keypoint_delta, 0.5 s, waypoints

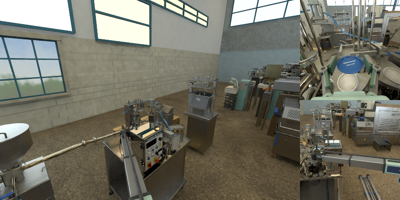R -69 656 1188, 78 3 63, 63 0 -78, 73. Base. Camera 1752, 0 29 96, 100 0 0

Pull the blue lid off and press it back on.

R499538502506501493494501506 B500500500
